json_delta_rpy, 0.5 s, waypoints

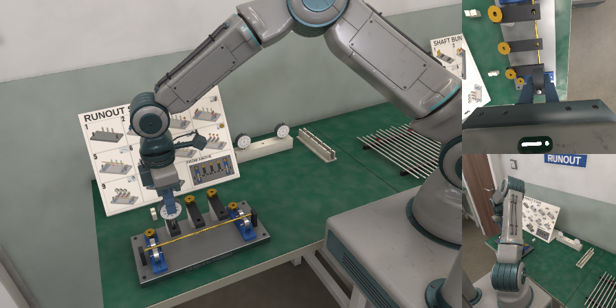R 344 506 169, 0 -1 -100, -100 -1 0, 18. Base. Camera -246 560 668, 79 -28 -55, -37 -93 -6

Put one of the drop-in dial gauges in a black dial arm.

{"arm": {"position": {"x": -0.5, "y": 0.0, "z": -12.7}, "grip": 0.00}, "base": {"forward": 0.0, "left": 0.1, "turn_left": 0.0}}
